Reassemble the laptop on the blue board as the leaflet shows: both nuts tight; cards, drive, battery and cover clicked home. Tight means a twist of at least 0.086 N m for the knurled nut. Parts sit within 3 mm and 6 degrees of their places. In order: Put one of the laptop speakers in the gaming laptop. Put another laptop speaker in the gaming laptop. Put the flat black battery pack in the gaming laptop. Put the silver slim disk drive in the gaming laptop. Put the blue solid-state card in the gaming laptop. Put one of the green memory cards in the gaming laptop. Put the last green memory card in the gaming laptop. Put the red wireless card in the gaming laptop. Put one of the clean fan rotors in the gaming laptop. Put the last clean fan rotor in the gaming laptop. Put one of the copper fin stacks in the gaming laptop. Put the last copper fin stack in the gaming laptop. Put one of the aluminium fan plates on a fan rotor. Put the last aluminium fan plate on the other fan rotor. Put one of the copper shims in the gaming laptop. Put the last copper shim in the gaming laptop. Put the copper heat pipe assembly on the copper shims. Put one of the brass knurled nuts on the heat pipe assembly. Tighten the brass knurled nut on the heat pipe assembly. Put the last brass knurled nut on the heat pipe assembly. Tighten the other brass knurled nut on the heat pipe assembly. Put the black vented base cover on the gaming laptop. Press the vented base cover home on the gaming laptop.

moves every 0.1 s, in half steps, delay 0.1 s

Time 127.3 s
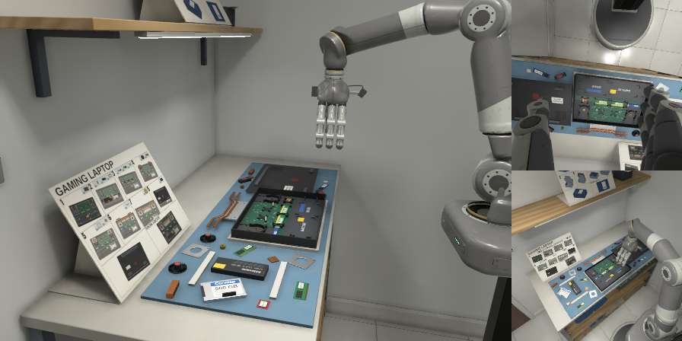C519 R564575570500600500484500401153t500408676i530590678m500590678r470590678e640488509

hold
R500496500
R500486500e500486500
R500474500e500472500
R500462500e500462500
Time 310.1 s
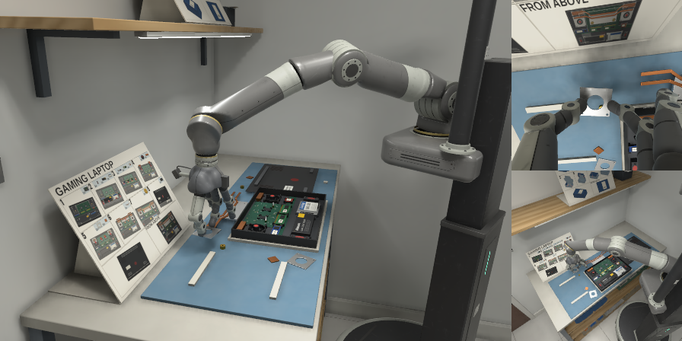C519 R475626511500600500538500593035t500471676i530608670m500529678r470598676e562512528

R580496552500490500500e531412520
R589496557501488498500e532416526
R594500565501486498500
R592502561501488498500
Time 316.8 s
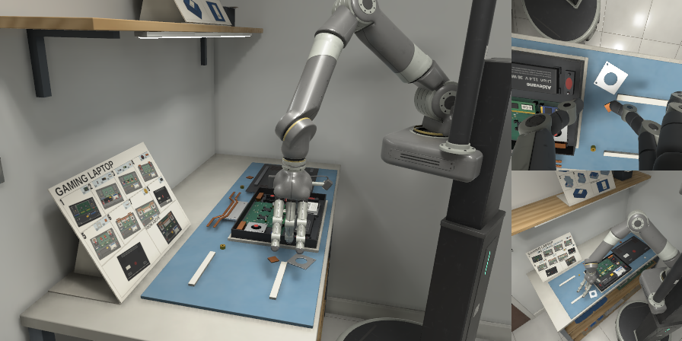C519 R531626500500600499502499400045t500465676i530623659m500533678r470625657e571484554

R525502470501414502500
R523508472501418502500
R520516476500424500500
R512518484500440500500
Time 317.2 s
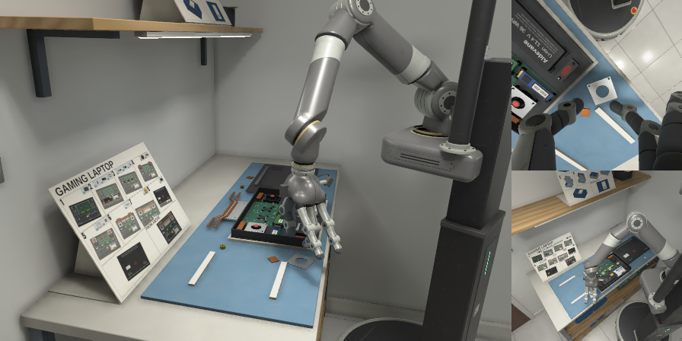C519 R536628493500600500568500427045t500465676i530623659m500533678r470625657e568487554

R506516492500458500500
R505516496500478500500
R501516498
R501512498
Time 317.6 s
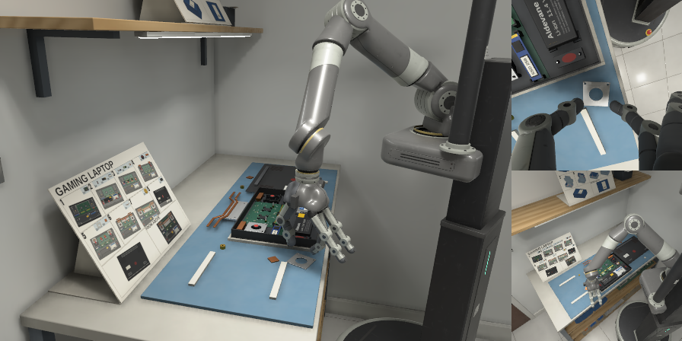C519 R537631492500600500581500442045t500465676i530623659m500533678r470625657e566490553

R502508499
hold
hold
R500500500
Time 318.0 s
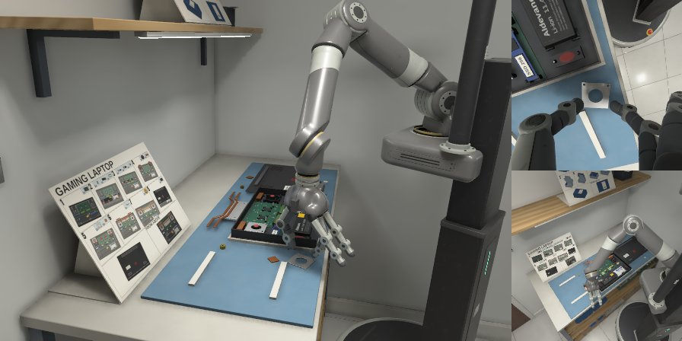C519 R537632492500600500581500441045t500465676i530623659m500533678r470625657e566491553

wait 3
R501502502
R501504502
R503506503
R503508503
R501514502
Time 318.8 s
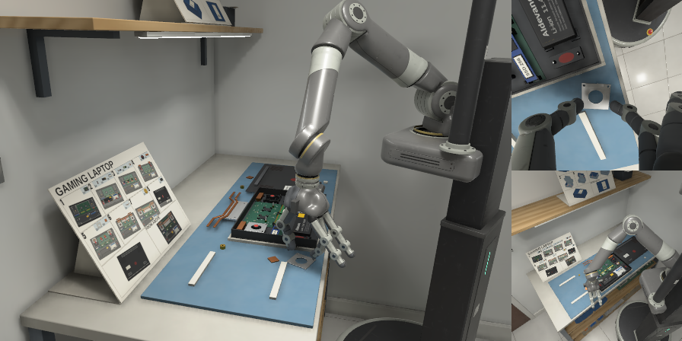C519 R538634492500600500581500441045t500465676i530623659m500533678r470625657e566491553

R500520500
R500522500
R500520500
R500512500
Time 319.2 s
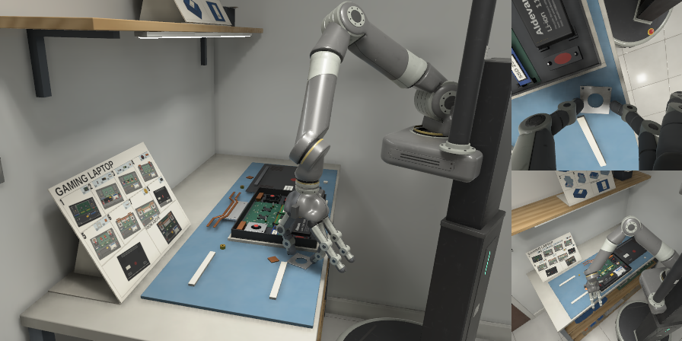C519 R538638492500600500581500441045t500465676i530623659m500533678r470625657e564494551

R500504500
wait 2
Rt500504500i500502498m500495500
hold
Rt500504500
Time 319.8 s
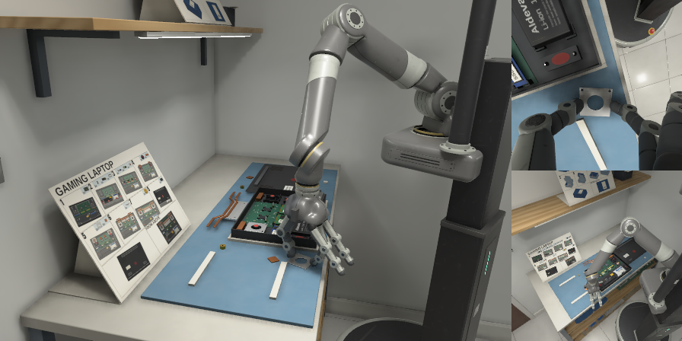C519 R538639492500600500581500441044t500466676i530623659m500533678r470625657e564494551

Rt500504500m500495500
Rt500504500m500495500
Rt500504500
Rt500504500m500495500
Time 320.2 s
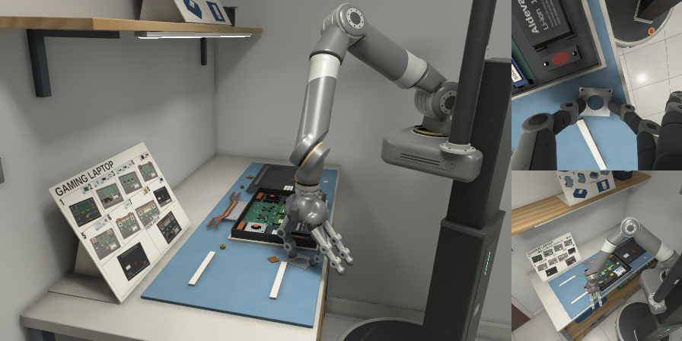C519 R538639492500600500581500441036t500470676i530622659m500529678r470625657e564494551

Rt500499500m500494500
Rt500499500
Rt500501500m500499500
Rt500505499i500502498m500493498r500499501
Rt500510497i500498502m500486495r500495504
Rt500513496i500494505m500481493r500491508
Ri500491507
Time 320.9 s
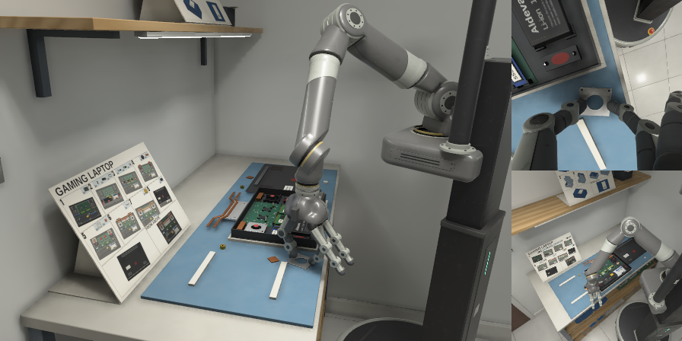C519 R538639492500600499581500441035t500470676i530619662m500528678r470620661e564494551

R499496502i500491507m500481494r500492506
R499484502i500494504r500492506
R500476500i500497502r500492506
R502478499r500492505
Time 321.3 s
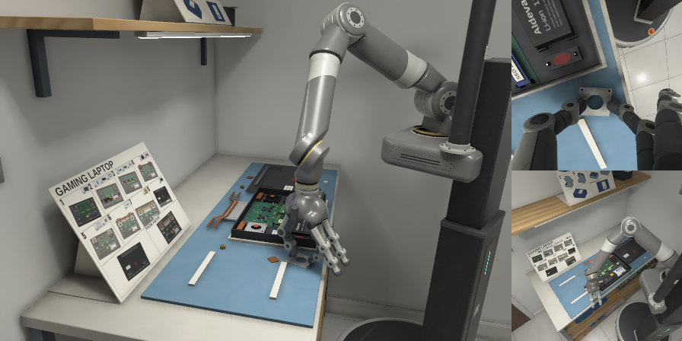C519 R537636492500600499581500442035t500470676i530609669m500528678r470612667e565492552

R502484499i500496502r500495503
R500490500
R500494500i500496502r500496502
Ri500495503
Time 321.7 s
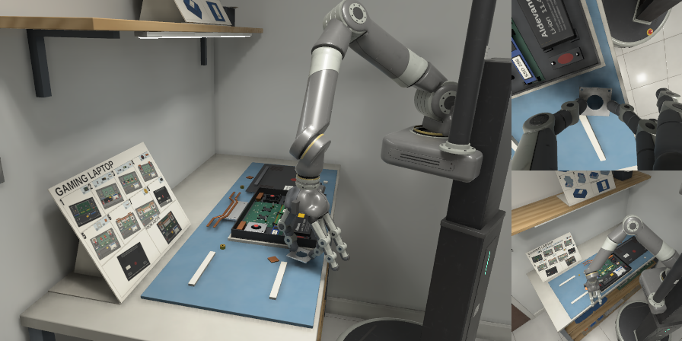C519 R538633492500600500581500441035t500470676i530605672m500528678r470605671e566491553

Ri500494503r500495502
Rr500496502
Rr500496502
Ri500497501r500495502
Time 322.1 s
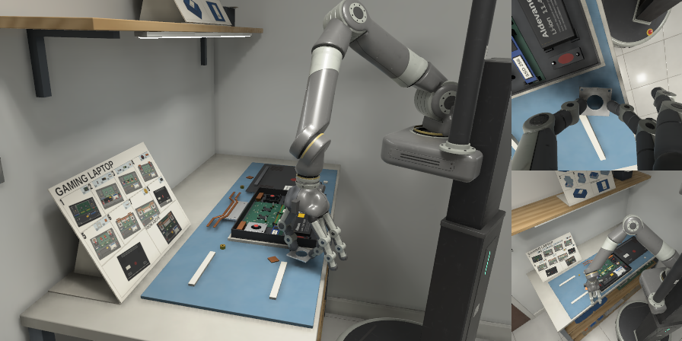C519 R538633492500600500581500441035t500470676i530599675m500528678r470600674e566491553

hold
Ri500496501
Ri500497501r500498501
R500486506
R498464513
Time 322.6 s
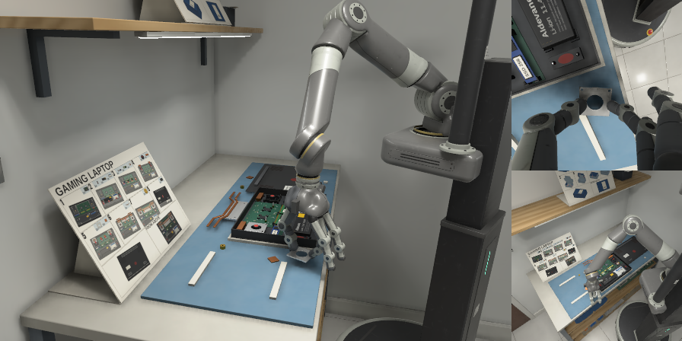C519 R538633492500600500581500441035t500470676i530595676m500528678r470595676e566490553

R493458540500512500500
R485470579500530500500
R481486607500540500500
R478496619500542500500
